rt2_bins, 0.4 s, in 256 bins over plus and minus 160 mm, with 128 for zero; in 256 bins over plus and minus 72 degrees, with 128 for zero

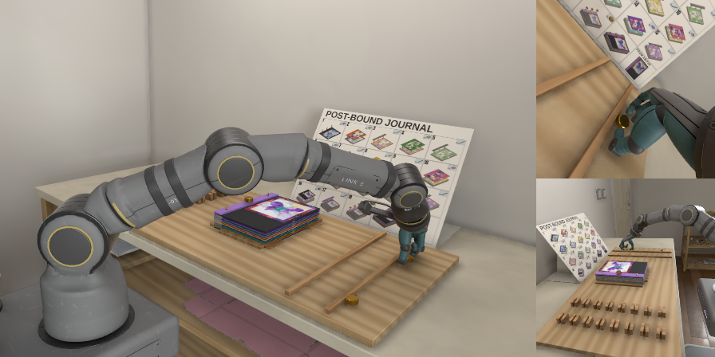R 584 -333 847, 1 0 -100, 100 0 1, 19, tips 14 17 90, 14 61 91, 6 36 62. Base. Camera -265 -634 1254, 75 60 -28, 64 -77 5

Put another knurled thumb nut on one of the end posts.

0 128 128 128 128 128 128 219 128 132 128 128 124 128 128 128 128 128 128 128
